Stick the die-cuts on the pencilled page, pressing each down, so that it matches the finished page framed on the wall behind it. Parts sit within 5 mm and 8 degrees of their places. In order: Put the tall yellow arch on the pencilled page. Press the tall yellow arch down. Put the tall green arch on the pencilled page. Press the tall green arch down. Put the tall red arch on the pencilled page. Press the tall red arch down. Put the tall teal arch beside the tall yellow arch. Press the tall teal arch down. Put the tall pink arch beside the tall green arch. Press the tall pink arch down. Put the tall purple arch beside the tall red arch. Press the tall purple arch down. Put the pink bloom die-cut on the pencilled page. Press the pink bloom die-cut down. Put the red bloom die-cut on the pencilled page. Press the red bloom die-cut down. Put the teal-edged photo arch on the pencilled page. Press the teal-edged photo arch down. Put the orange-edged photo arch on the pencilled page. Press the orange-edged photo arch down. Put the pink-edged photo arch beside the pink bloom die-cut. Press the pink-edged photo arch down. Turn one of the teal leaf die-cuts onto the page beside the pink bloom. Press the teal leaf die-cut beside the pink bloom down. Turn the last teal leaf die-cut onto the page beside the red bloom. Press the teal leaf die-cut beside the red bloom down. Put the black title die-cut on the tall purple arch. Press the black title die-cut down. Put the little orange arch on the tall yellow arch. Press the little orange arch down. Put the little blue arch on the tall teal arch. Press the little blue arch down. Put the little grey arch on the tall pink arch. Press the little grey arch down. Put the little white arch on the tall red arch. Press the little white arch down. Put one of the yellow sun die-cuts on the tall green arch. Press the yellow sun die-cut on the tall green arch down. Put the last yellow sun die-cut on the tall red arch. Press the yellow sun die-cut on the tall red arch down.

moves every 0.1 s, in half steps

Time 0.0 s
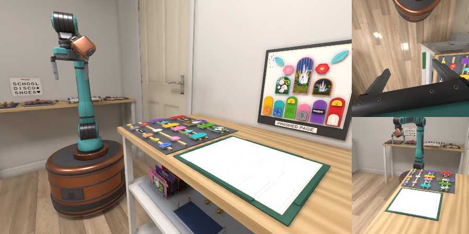C514 R380509446500600500569500572110

R499498503
B500499501
B500496503
B500492507
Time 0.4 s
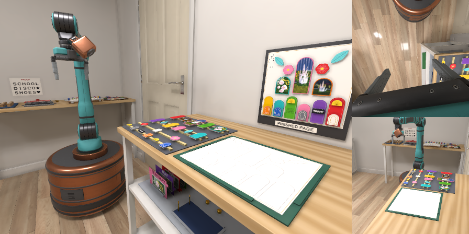C514 R380509446500600500569500572110

B501488510
B501484514
B502480517
B502476521
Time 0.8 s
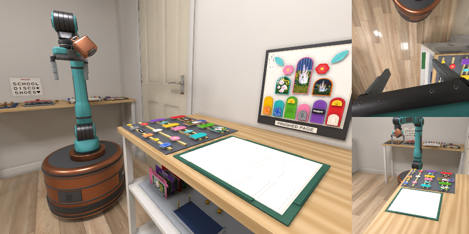C514 R381509444500600500566500575110

B502472524
B502468528
B503465531
B504461534
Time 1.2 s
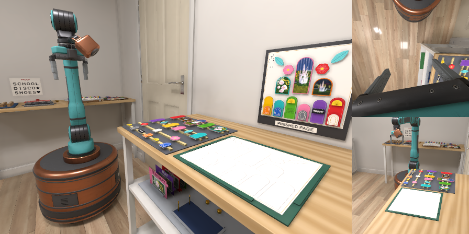C514 R383509439500600500560500580110

B504458537
B504454540
B505450543
B506447546
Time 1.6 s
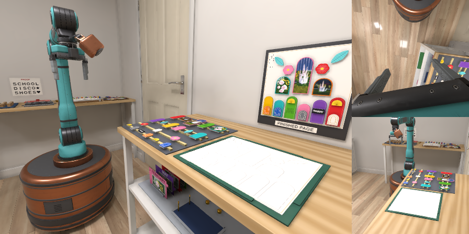C514 R387509434500600500552500586110

B506444549
B506442551
B506438554
B507436556
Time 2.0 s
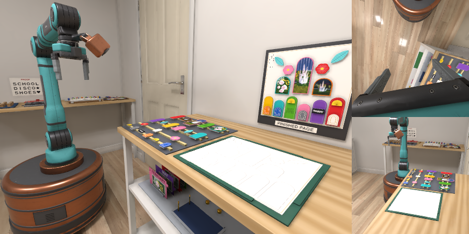C514 R394509426500600500537500593110

B507433558
B508431560
B508429562
B509427564
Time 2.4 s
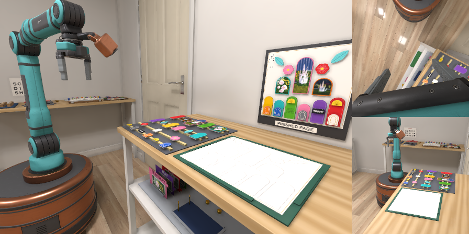C514 R402509419500600500521500598110

B509425566
B509424567
B509422568
B509421569
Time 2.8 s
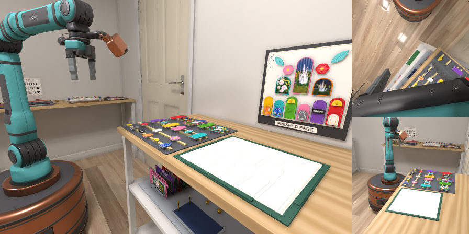C514 R412509414500600500502500600110

B510420570
B510419571
B510418572
B510418572
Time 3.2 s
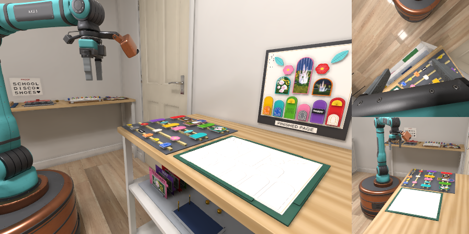C514 R423510410500600500485500599110

B510418572
B510418572
B510418572
B510418571
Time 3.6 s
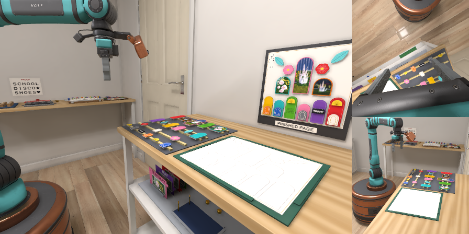C514 R437509408500600500463500593110

B510419571
B510420570
B510421570
B510421569
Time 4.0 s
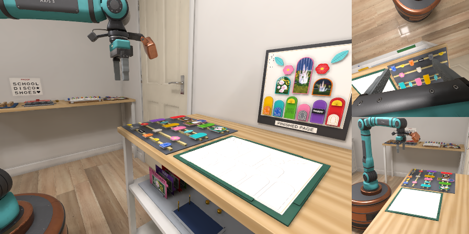C514 R449509409500600500445500584110

B509423568
B509425566
B508427564
B508428562
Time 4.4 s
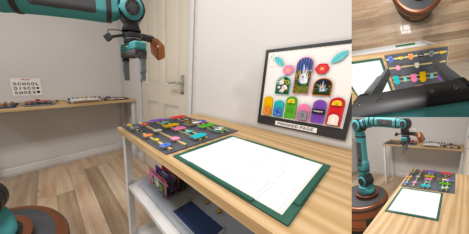C514 R459509412500600500433500574110

B508430561
B508432559
B507435557
B506438554
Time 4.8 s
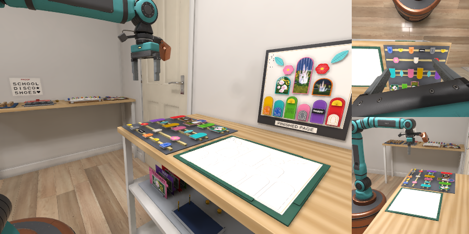C514 R470510417500600500420500560110

B506441552
B506444549
B506446547
B505449544
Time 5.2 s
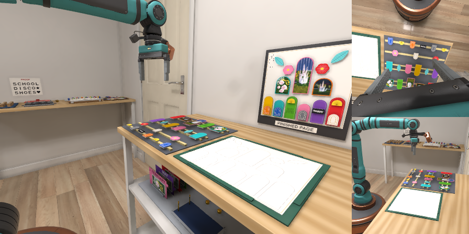C514 R477509422500600500413500549110

B504453541
B504457538
B504460535
B503463532
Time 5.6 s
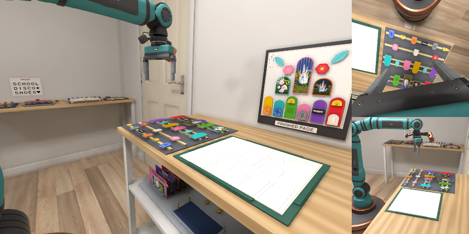C514 R483510426500600500408500539110

B503467529
B502471526
B502475522
B501479518
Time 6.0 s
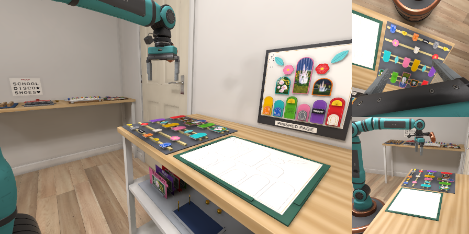C514 R486509429500600500406500533110

B501483515
B501487511
B501491508
B501495504
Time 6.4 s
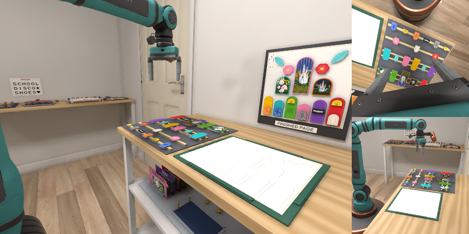C514 R487510431500600500405500530110

hold
hold
hold
R499522510500512500460
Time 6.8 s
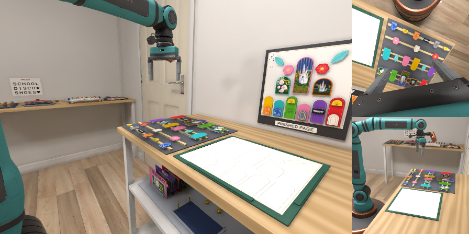C514 R487509431500600500405500530110

R501548522500522500460
R504582539500532500460
R508600549500534500465
R508614553500536500500
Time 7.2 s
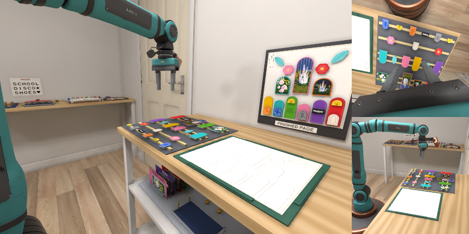C514 R488523437500600500411500546054

R507618556500536500500
R507618556502536499500
R507618556502534499500
R507618556502534499500
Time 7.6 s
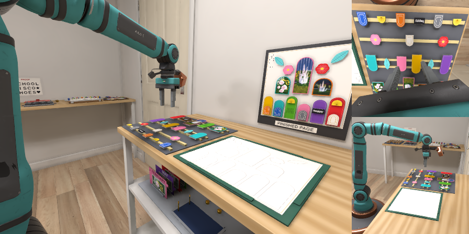C514 R489542446500600500422500563054

R507616556500534500500
R506602550499536498500
R504580539499534498500
R501550522502524499500
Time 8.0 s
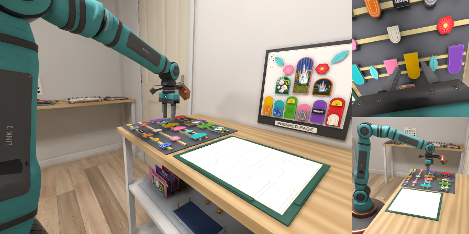C514 R490559454500600499436501577054

hold
R498504501502504499500
hold
hold
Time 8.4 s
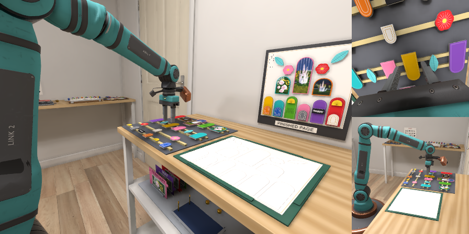C514 R491561455500600500439500579054

R500498500
hold
hold
R499496498
hold
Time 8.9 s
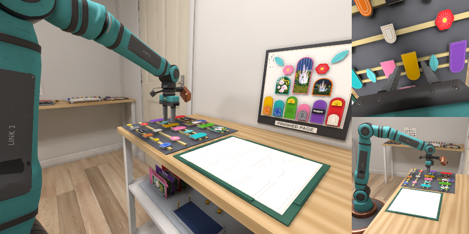C514 R491561455500600500439500579054

hold
R497514499
R497532499
R497538499
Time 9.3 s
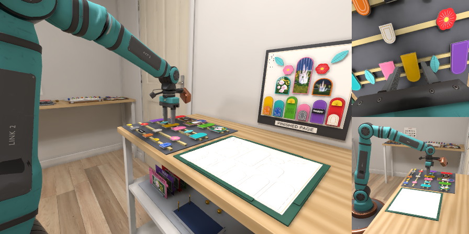C514 R491563455500600500439500579054

R497532499
hold
hold
hold
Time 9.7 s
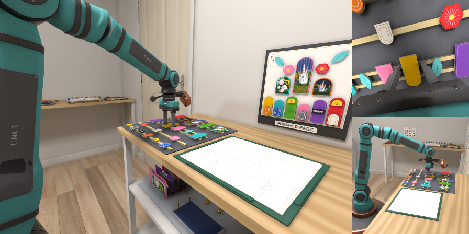C514 R491567455500600500439500579054

R499498498500500500483
hold
hold
hold
hold
R499498498500500500494
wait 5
R496498498
hold
hold
R496486498
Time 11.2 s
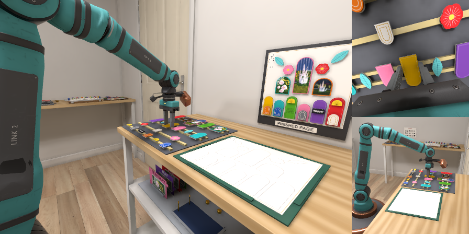C514 R491567455500600500439500579041

R499474494
R506466471
R515466443
R526470409
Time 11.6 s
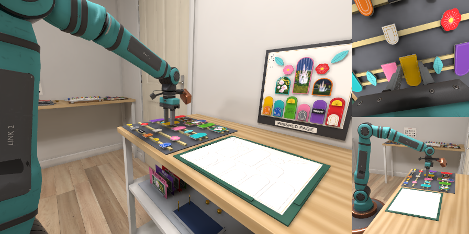C514 R491563452500600500439500579041

R532474384
R537478368
R538482362
R538486362
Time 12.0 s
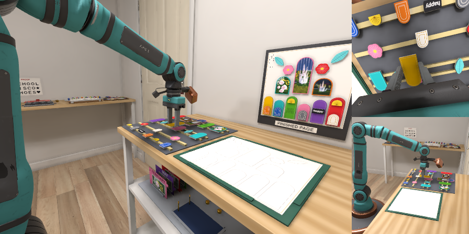C514 R497559432500600500439500579041

R538488362
R538492362
R540496361
R540500361
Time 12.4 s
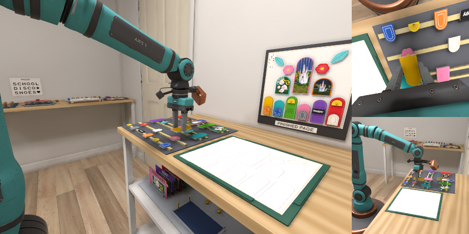C514 R504558410500600501439499579041

R538506362
R538508362
R537512365
R532514380
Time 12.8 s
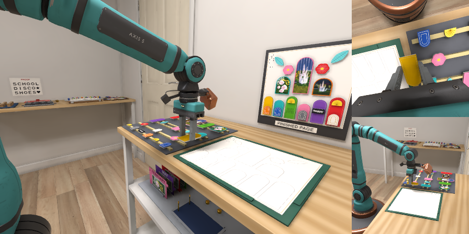C514 R510560388500600501439499579041

R527516403
R515512438
hold
R503500489
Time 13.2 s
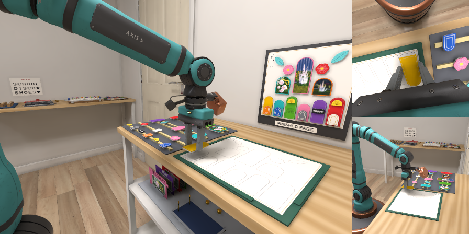C514 R514562376500600500439500579041

hold
hold
R497498499
R497506499
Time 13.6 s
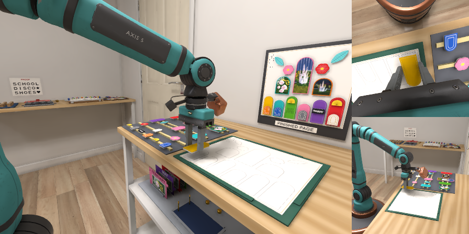C514 R514562375500600500439500579041

R497524499
R500534500
R500534500
R499522498
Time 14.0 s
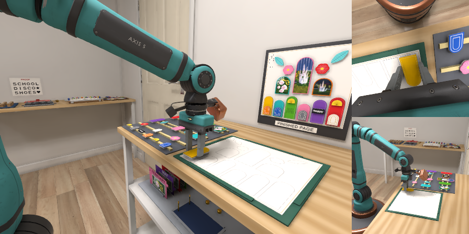C514 R514567375500600500439500579041

R499510498502502499500
R499502498502502499510
R497498499500502500507
R497496499500500500500
hold
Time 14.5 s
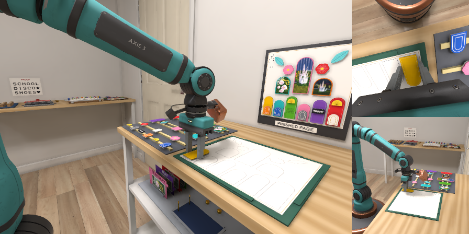C514 R514568375500600500439500580041

hold
hold
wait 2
R497494499
R497486499
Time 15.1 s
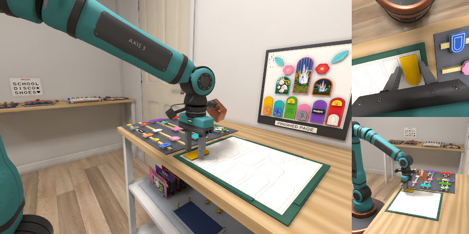C514 R514568375500600500439500579048

R501482502
R506484506
R512492509500500500468
R517498513
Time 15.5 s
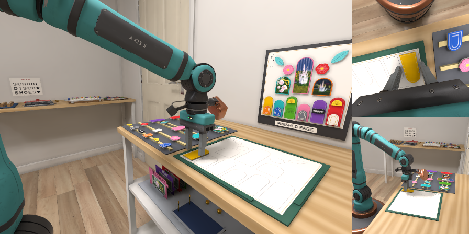C514 R515566376500600500439500579040

R514502513
R509506508
R502508503
R500510500
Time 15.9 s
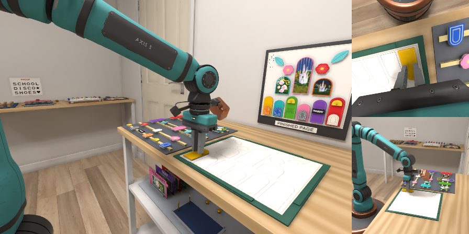C514 R517567378500600500439500579016

R499508498
hold
hold
R497500499
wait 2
R497486499
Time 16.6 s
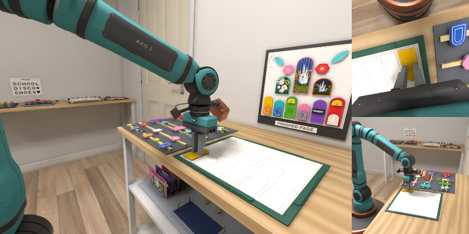C514 R518568378500600500439500579016

R499474503
R505466525
R513466555500500500538
R524470590
